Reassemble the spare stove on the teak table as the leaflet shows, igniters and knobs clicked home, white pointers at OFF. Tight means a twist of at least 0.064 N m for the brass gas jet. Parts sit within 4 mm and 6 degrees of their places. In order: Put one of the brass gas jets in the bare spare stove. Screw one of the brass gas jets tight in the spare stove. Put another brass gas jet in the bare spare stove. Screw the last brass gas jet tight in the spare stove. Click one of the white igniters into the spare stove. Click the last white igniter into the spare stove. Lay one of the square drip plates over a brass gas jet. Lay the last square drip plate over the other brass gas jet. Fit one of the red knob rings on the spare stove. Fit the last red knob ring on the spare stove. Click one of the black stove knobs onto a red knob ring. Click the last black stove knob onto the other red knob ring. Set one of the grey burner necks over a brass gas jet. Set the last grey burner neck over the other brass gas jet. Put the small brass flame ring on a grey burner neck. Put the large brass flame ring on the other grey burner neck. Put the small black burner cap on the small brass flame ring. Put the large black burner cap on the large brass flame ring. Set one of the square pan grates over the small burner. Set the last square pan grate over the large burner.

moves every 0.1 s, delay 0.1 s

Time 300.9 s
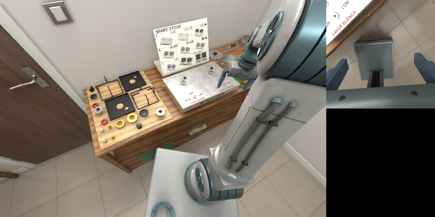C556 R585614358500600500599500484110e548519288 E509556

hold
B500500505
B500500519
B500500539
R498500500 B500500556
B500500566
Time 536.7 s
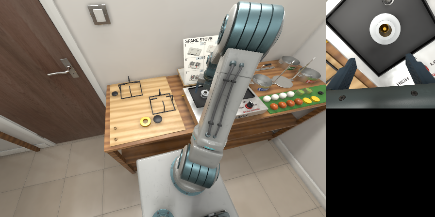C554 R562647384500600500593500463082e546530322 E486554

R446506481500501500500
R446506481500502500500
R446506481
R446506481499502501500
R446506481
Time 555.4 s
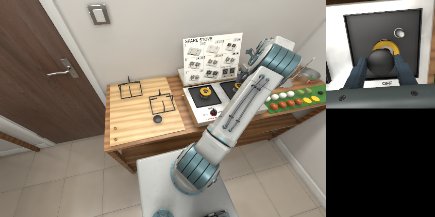C554 R630642408498600508598500522044e584557332 E486554

R501512501
R499504500
hold
hold
hold
R500504500
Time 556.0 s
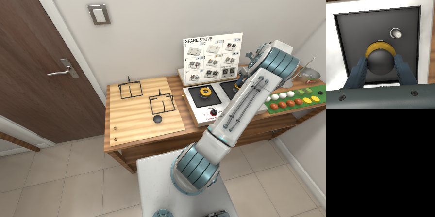C554 R631646408498600508598500522044e586560333 E486554

R500509500
R500511500
R499509500
R499505500
hold
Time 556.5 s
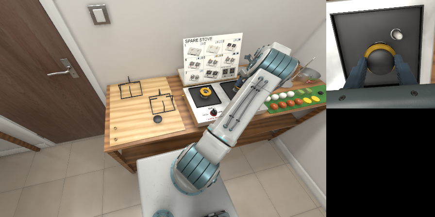C554 R631650408498600508598500522044e587562334 E486554

hold
R500502500500500500511
hold
R500501500
hold
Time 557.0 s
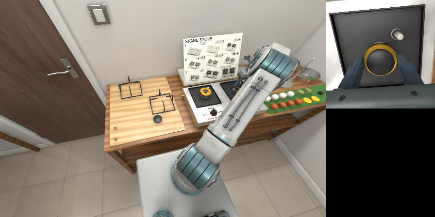C554 R631650408498600508598500522055e587562334 E486554

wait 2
R496484499500500500512
R490470497
R474472491
R459487485e480466483
R450496482499500500500e477466482
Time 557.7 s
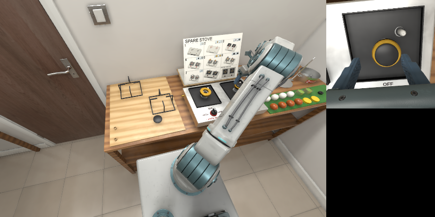C554 R626642406498600509598500522067e583555331 E486554

R449499480
R448501480499500500500
R448502481498500500500
R448502481
R448502481
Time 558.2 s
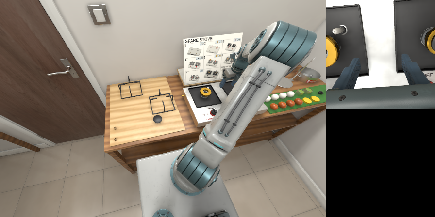C554 R600641397499600507598500522067e569539323 E486554

R449501480499500500500
R449501480
R448502481498500500500
R448503481
R449504481
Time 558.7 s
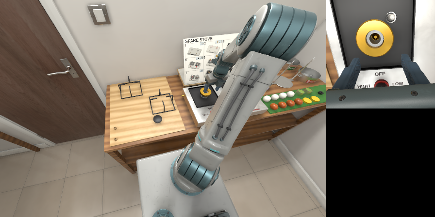C554 R573643386499600505598499521067e555529317 E486554

R449505481499500501500
R449507481
R449510482499500500500
R449512481498500500500
R449513481
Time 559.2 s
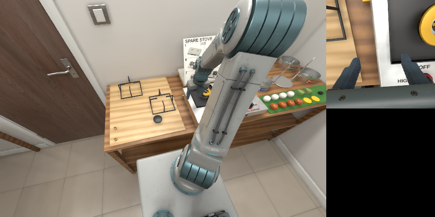C554 R546646377499600504598500521067e544525313 E486554

R450514481
R450514481499500500500
R450513481
R450513482499500500500
R450513482e482504509
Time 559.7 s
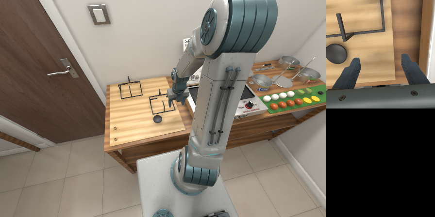C554 R520653367500600502598500521067e533525314 E486554

R451515482498500500500e481506511
R457518484e478508513
R464522486
R479522491
R492520497
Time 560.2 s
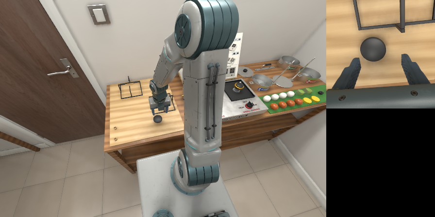C554 R496662358501600500598499521067e522528320 E486554

R499512500
hold
hold
R501500500
hold
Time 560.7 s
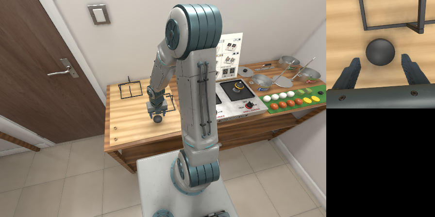C554 R494667357500600500598500521067e518531324 E486554

hold
R500511501
R499521501
R499523501
R500517501
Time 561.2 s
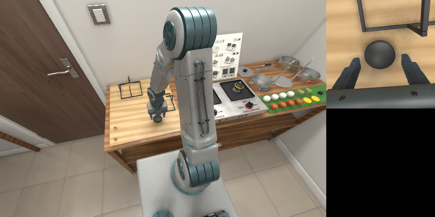C554 R494672358500600500598500521067e516533328 E486554

R501509500
R500503500
hold
hold
R500500500500500500460
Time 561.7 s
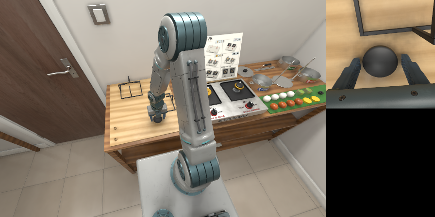C554 R494676358500600500598500521067e514536331 E486554

R500500500500500500460
R500500500500500500460
R500500500500500501490
R500500500500500501490
R500500500500499500490
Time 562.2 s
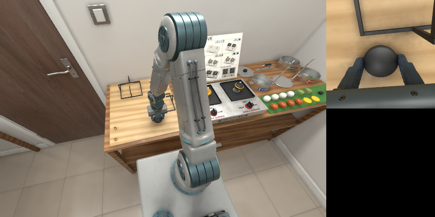C554 R494676358500600500598500521057e514536331 E486554

hold
hold
hold
hold
R504483500
R511468501
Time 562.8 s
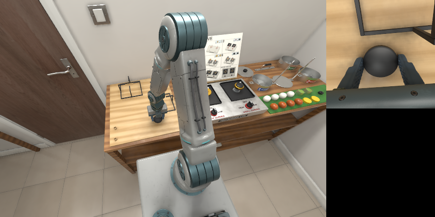C554 R494676358500600500598500522057e514536331 E486554

R527465501
R542473501
R550478505
R551479509
R550480514
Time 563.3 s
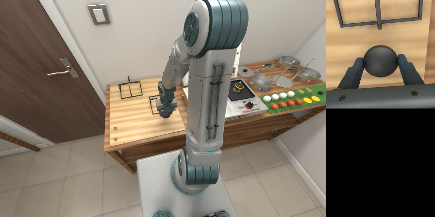C554 R510662359500600500598500522057e529527319 E486554

R549481519
R548481522
R547481525
R545481527
R545481528500501499500
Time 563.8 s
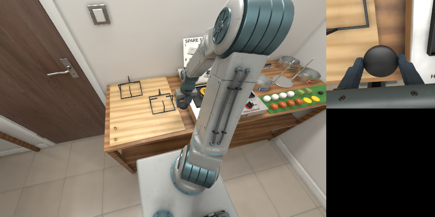C554 R535652368499600500598501522057e541525313 E486554

R544481529
R544481530
R543483531
R543487532
R539496530
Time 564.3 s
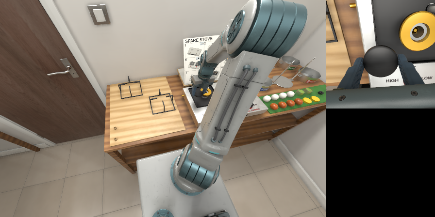C554 R558642384500600500598500521057e550528316 E486554

R534504526
R521513517
R508517507
R500512501
R499504499
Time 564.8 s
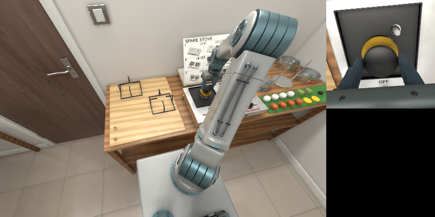C554 R572645395500600500598500521057e557535325 E486554

hold
hold
hold
R500504500
R500508501
R500510501
